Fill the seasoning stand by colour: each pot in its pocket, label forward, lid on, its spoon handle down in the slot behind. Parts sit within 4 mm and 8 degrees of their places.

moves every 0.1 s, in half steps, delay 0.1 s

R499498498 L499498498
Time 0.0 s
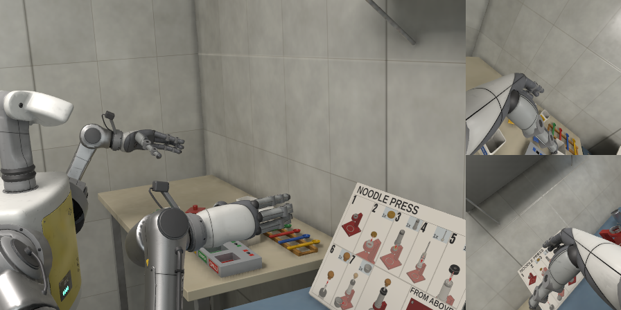C512 R507579517537514592593485465104t509490633i525612635m507613635r489613631e461639419 L448583686585534459455503411104t509510633i525388635m506387635r489387631e352641667

R499496498 L499496498
R497490497e500492500 L499488498e500490500
R497480497e498482499 L496478499e500480500
R497470497e498472499 L497468497e501470498
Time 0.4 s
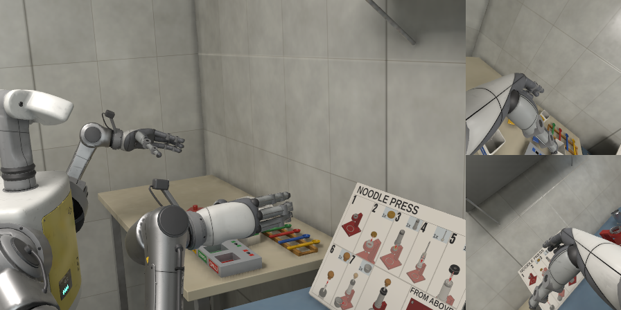C512 R507577517537514592593485465104t509490633i525612635m507613635r489613631e461637419 L448580686585534459455503411104t509510633i525388635m506387635r489387631e352638667

R498462499e500464500 L497460497e500464500
R498452499e504456501 L499452498e501456502
R499444498e508448500 L498444499e502448507
R499448498e506450500 L499448498e501450504
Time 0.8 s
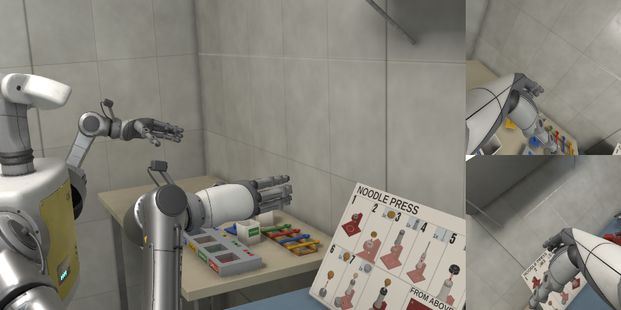C512 R507569517537514592593485465104t509490633i525612635m507613635r489613631e462630419 L448572686585534459455503411104t509510633i525388635m506387635r489387631e352632667

R497454497e500456500 L499454498e500456500
R497454497e500458500 L497454497e500456500
R499458498e498460499 L497456497e500458500
R498458499e500460500 L499456498e500460500
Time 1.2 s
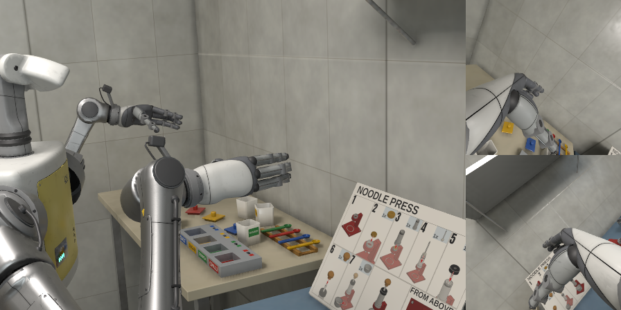C512 R507558517537514592593485465104t509490633i525612635m507613635r489613631e463618419 L448561686585534459455503411104t509510633i525388635m506387635r489387631e352619668

R498456499e500458500 L499456498e502458501
R497454497e500456500 L496454499e500456500
R497458497e498460499 L496456499e500458500
R497456497e500458500 L497454497e502458501
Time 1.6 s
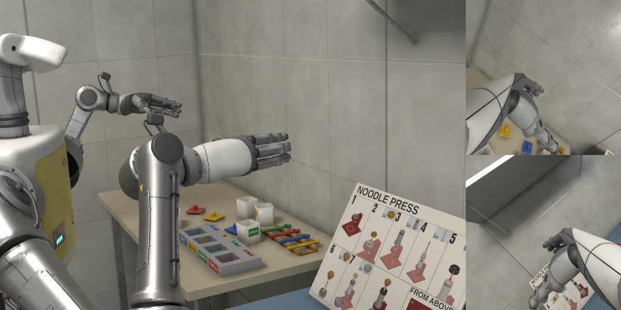C512 R507550517537514592593485465104t509490633i525612635m507613635r489613631e463611419 L448553686585534459455503411104t509510633i525388635m506387635r489387631e352612668

R499458498e498460499 L499456498e500460500
R499456498e500460500 L499456498e500458500
R497456497e500458500 L499456498e500458500
R497456497e500458500 L497454497e500458500
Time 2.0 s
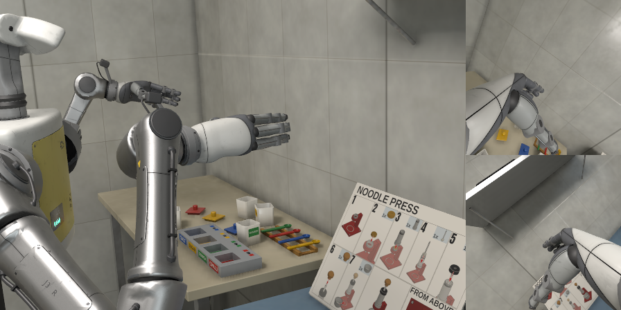C512 R507539517537514592593485465104t509490633i525612635m507613635r489613631e463599419 L448543686585534459455503411104t509510633i525388635m506387635r489387631e352601668

R497458497e500460500 L497456497e500458500
R499458498e500460500 L497458497e500460500
R498460499e500462500 L499460498e501462498
R498460499e498460499 L499458498e501462498
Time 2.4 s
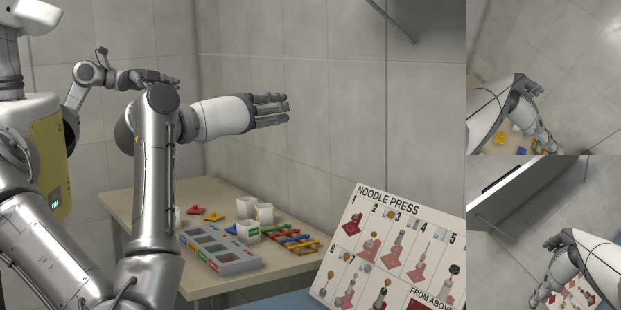C512 R507531517537514592593485465104t509490633i525612635m507613635r489613631e463590419 L448534686585534459455503411104t509510633i525388635m506387635r489387631e352592668

R497456497e500458500 L497454497e502458501
R497456497e500460500 L497456497e500458500
R497458497e498462499 L497460497e501460498
R497464497e492466500 L499464498e499466496
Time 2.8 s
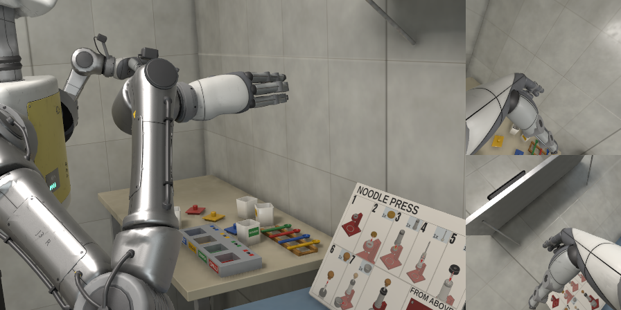C512 R507523517537514592593485465104t509490633i525612635m507613635r489613631e463584419 L448526686585534459455503411104t509510633i525388635m506387635r489387631e352585668

R497472497e490474499 L499472498e500472494
R499484498e494486500 L497482497e501484496
Re500494500 Le502494501
hold
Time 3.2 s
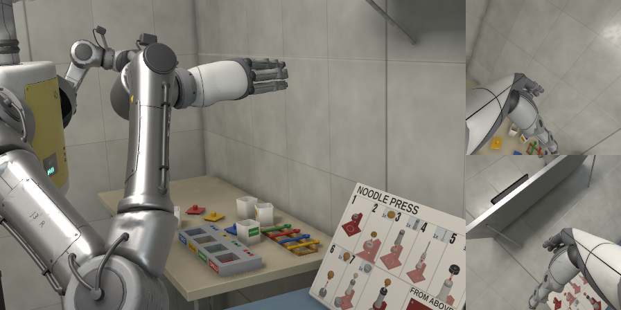C512 R507518517537514592593485465104t509490633i525612635m507613635r489613631e461578419 L448522686585534459455503411104t509510633i525388635m506387635r489387631e352580666

hold
hold
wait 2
R497498497 L501494496499500498500
L507490490493502496500e503498503
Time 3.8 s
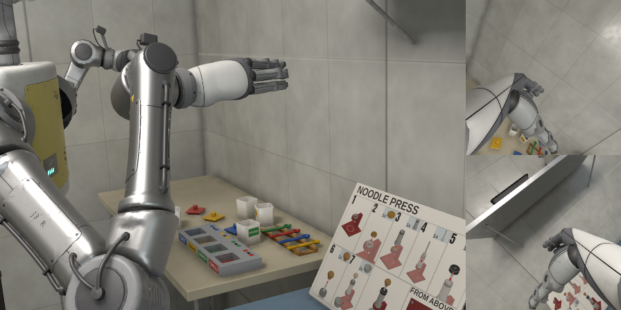C512 R507518517537514592593485465104t509490633i525612635m507613635r489613631e461578419 L448521686585534459455503411104t509510633i525388635m506387635r489387631e352580667

L512486481486506492500e503498503
L518480474479508487500e507500504
L524472468472510483500e513502506
L529464459462514480500e516500509
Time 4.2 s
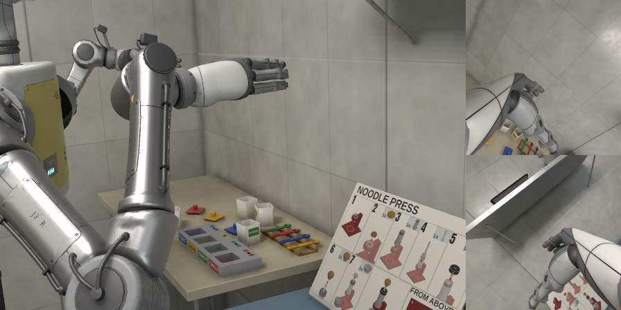C512 R507518517537514592593485465104t509490633i525612635m507613635r489613631e461578419 L452518682585522451451496413104t509510633i525388635m506387635r489387631e354579668

L531460453452516478500e519502508
L531454451442520477500e521502508
L532448449434524476500e522502509
L530446448425526478500e526502510
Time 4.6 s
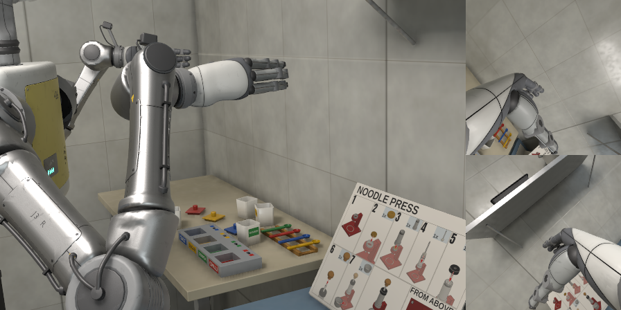C512 R507518517537514592593485465104t509490633i525612635m507613635r489613631e461578419 L459508672578487439438473426104t509510633i525388635m506387635r489387631e358579670

L529444452416530481500e528502510
L526444460406536487500e530500513
L526448468397540490500e532500512
L530454477389544494500e535502510
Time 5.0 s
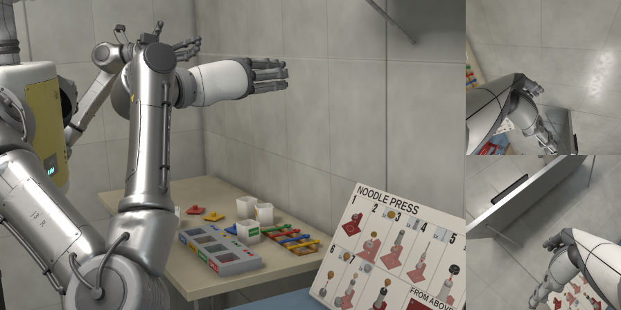C512 R507518517537514592593485465104t509490633i525612635m507613635r489613631e461578419 L464496664562445444422450463104t509510633i525388635m506387635r489387631e362579672

L536462486385550501500e534500512
L541474495379554508500e536498513
L548488502375554515500e536498511
L557502506371558520500
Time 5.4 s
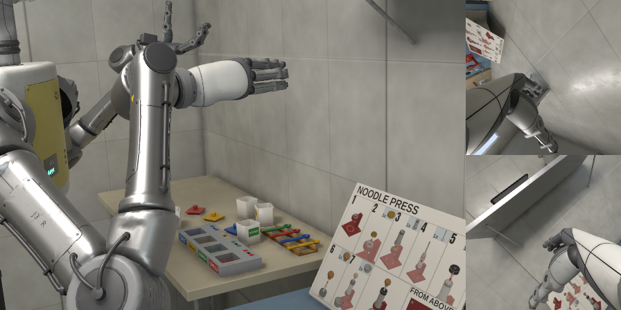C512 R507518517537514592593485465104t509490633i525612635m507613635r489613631e461578419 L474486663550414495426454549104t509510633i525388635m506387635r489387631e371579675

L566518509367558525500
L577536508366556529500
L584552506366554531500
L588566499366550531500e548498508
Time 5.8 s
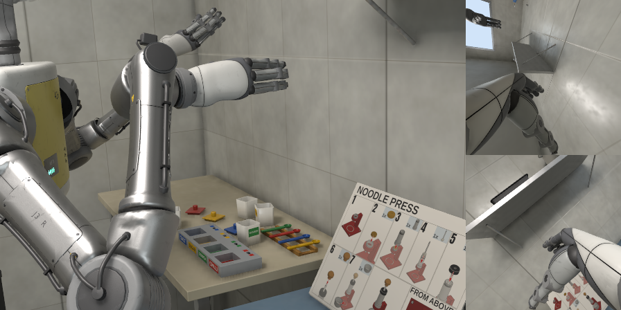C512 R507518517537514592593485465104t509490633i525612635m507613635r489613631e461578419 L490493668573447543461519590104t509510633i525388635m506387635r489387631e379578677

L589580489367546534500e545494509
L583590481370538537500e541490510
L574600474376532538500e537488509
L568608468380524540500e535488508
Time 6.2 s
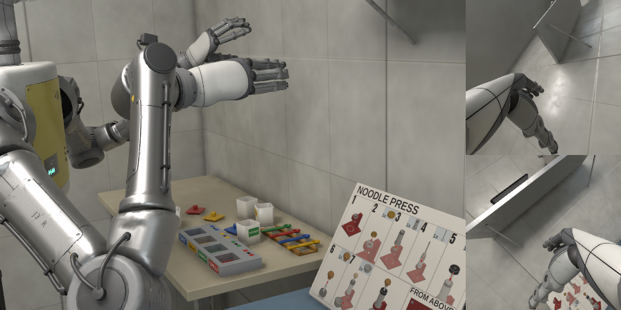C512 R507518517537514592593485465104t509490633i525612635m507613635r489613631e461578419 L510514666592513536471584546104t509510633i525388635m506387635r489387631e388577679

L558610465386514539500e535486508
L547612462394506540500e533484508
L535612460403498540500e529484509
L523608463413492541500e527486508
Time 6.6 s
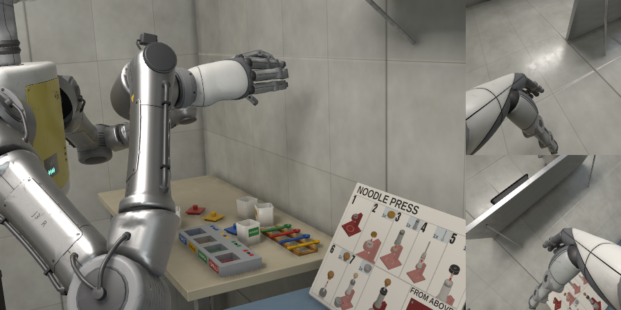C512 R507518517537514592593485465104t509490633i525612635m507613635r489613631e461578419 L523541657584554498448582476104t509510633i525388635m506387635r489387631e394575680

L516600467424488538500e527484506
L507594469433484536500e525484505
L500586473442480533500e524486505
L495578475454480530500e519488506
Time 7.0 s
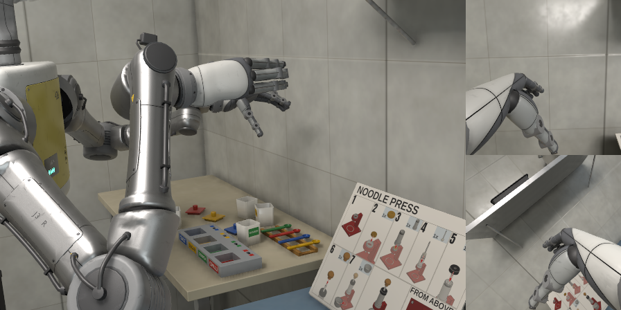C512 R507518517537514592593485465104t509490633i525612635m507613635r489613631e461578419 L525563649569566471435539435104t509510633i525388635m506387635r489387631e399573681

L491564481463482527500e517488505
L490554485470482523500e517488505
L489542488478484518500e514494502
L490530491485490514500e512494501
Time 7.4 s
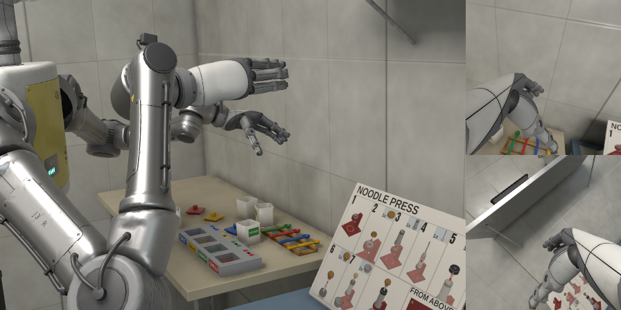C512 R507518517537514592593485465104t509490633i525612635m507613635r489613631e461578419 L524577645562568462442508419104t509510633i525388635m506387635r489387631e401572681

L493518494491494510500e508494502
hold
hold
L496498499500500500500
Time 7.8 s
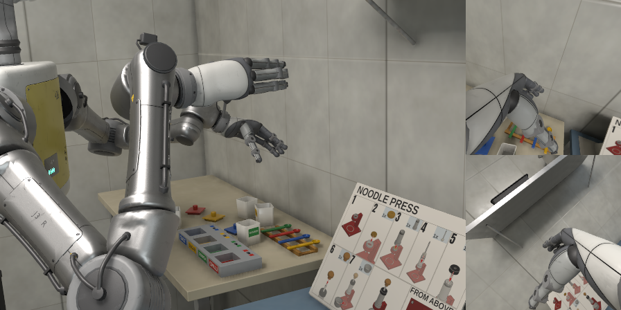C512 R507518517537514592593485465104t509490633i525612635m507613635r489613631e461578419 L523581644560570460445500417104t509510633i525388635m506387635r489387631e402571681

hold
hold
R493500502504498501500
R483502508510492507500e494506498
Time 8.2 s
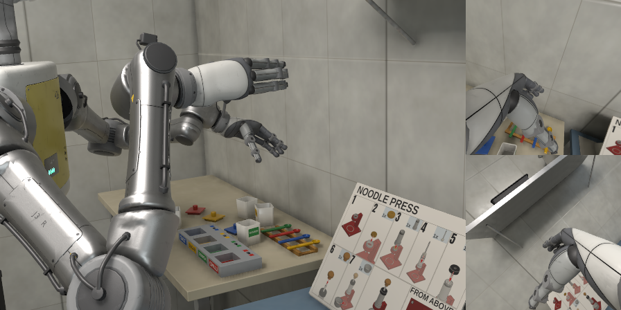C512 R507518517536513592593486466104t509490633i525612635m507613635r489613631e461578419 L523581644560569460445500417104t509510633i525388635m506387635r489387631e402571681

R472504517519482514500e490506493
R457504525529474521500e484508491
R443504531538466532500e479514492 L499496498
R430500531548458543500e474518490
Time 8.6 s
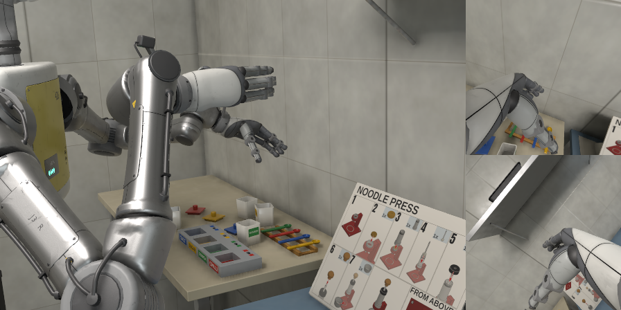C512 R500519522522501598598503478104t509490633i525612635m507613635r489613631e459579418 L523581644560569460445500417104t509510633i525388635m506387635r489387631e402571681

R421494527557454554500e469520487
R416484517567450568500e463522485
R417474505575444585500e457524483
R429464487579442599500e451524481
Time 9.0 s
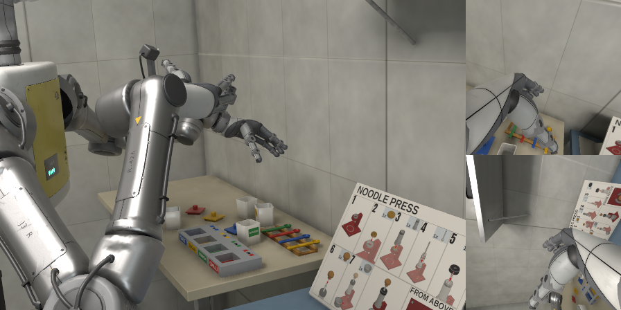C512 R482515527497461592586546522104t509490633i525612635m507613635r489613631e453583416 L523581644560569460445500417104t509510633i525388635m506387635r489387631e402571681

R449456468586440611500e446524480
R473452450590440625500e445524482
R505458435594440634500e444526485
R537474425596442641500e441528489
